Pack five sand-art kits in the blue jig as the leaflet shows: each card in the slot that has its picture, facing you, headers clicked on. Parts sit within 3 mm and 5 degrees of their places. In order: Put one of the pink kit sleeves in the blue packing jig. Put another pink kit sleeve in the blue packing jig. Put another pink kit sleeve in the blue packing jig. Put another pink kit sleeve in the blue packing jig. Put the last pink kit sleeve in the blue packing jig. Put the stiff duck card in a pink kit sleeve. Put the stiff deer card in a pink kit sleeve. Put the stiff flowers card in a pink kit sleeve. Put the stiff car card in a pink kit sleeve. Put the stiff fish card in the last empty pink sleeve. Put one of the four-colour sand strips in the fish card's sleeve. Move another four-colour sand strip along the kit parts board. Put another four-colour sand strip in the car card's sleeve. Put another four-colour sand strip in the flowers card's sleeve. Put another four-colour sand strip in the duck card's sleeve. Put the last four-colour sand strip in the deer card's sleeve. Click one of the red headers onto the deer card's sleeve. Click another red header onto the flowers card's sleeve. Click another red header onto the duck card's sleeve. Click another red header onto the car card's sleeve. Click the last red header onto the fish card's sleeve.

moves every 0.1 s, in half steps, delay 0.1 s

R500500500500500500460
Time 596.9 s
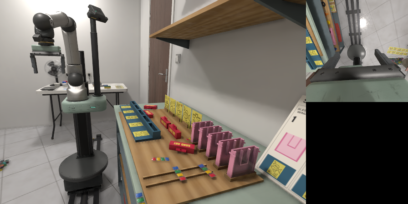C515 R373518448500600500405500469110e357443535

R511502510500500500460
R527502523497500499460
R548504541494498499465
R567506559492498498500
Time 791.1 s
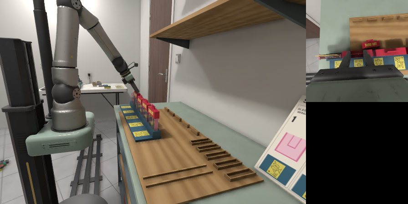C515 R477550509551584517532500405039e410443440

R500506500
R500512500
R499512498
R499506498500500500510
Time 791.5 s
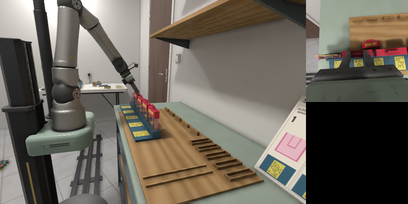C515 R477551509550585517532500405039e410443441

hold
hold
hold
R498498501
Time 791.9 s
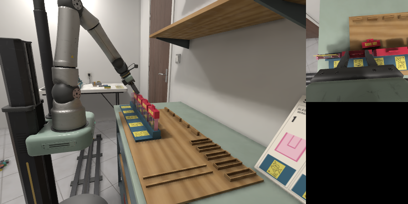C515 R477552509551585517532500405049e410443441

R494482499
R488462496
R492448491499500506500
R502448489496500512500
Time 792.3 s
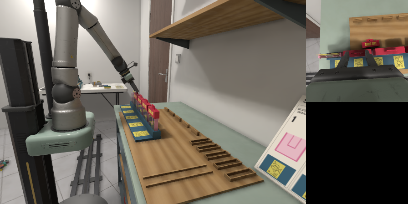C515 R475546508550585517532500405049e408442435

R530464483490500525500
R557480478484498539504
R577504476480496551500
R585524476479494559500
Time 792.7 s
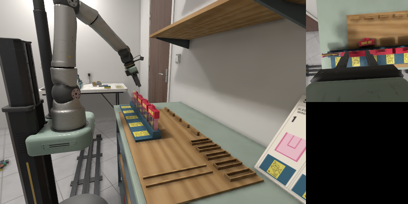C515 R481539505534594511533499406053e411443437

R577552479476494563500
R561578480476496563500
R538594485477498557500e623592602
R522602486480498551500e610596582
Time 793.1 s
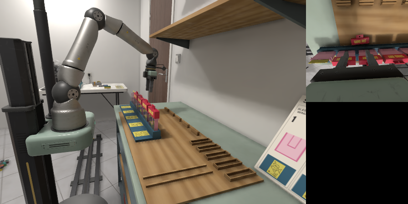C515 R498550500487599494537499407053e434454462

R512596490486498540500e590590559
R509586492488500529500
R502566496492500517500
R502546499497500507500
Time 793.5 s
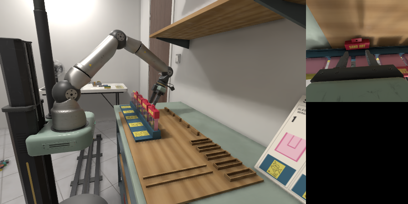C515 R501572498455588481538500407053e457477477

R502522499
R500508500500500500500
hold
hold
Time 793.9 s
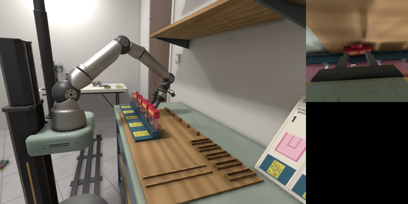C515 R502577498454587481538500407053e458479478

R502518499
R502538499
R503542501
R500532500
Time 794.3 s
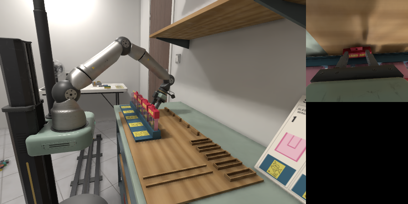C515 R502581497454587481538500407053e459481479

R500518500
R500506500500500500477
hold
hold
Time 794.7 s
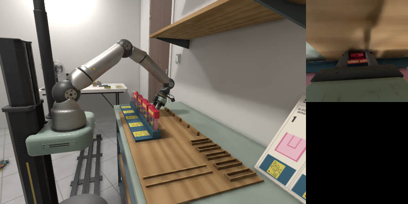C515 R502586497454587481538500407051e461483480

hold
R500496500
R500478500
R498456501
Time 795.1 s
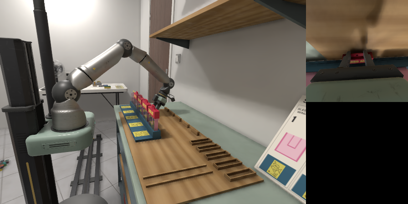C515 R502585497454587481538500407039e460483480

R498436504503500493500
R495420508506500487500
R491408513509500477500
R489402519512500471500
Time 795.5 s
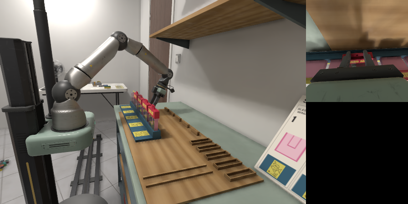C515 R501569499461590484538500407039e454474476

R483396525514500462500
R477396531517502456500
R464406544522502445500
R458420556524502437500
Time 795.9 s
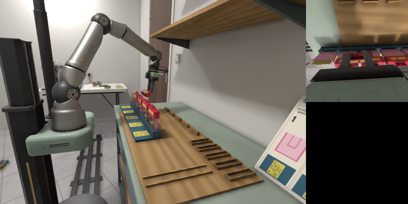C515 R497547505491600496537500407039e435456465

R449438561524502434500
R445458566524504434500
R446474561524502442500
R452484555520502449500
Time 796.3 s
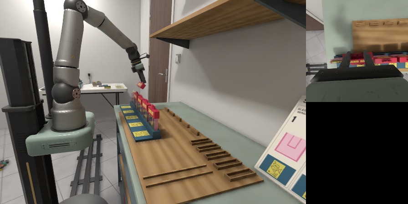C515 R484534520544588515534499406039e410444445

R456492550517502453500
R453498549517502456500
R455506548517502456500
R458520546517502456500
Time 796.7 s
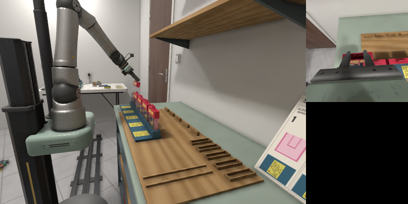C515 R475533530568569523533499406039e406444445

R464532540514502462500e459522574
R478536521510502479500
R493532507505500492500
R502518499
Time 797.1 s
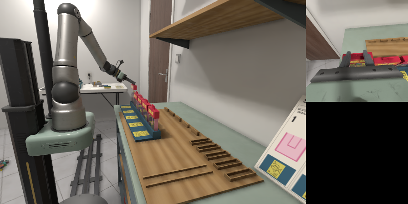C515 R468541537582550528532500405039e399448460

hold
hold
hold
R498504501502500499500
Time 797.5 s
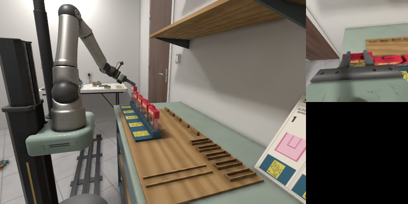C515 R468542536582550528532500405039e399448460

R496510500502500496500
R496518500
R500524500
R502522499
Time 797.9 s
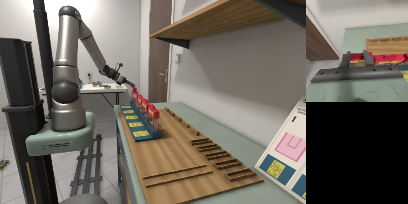C515 R468545537583548528532501405039e398449462

R500518500
R500516500
R500516500
R500516500
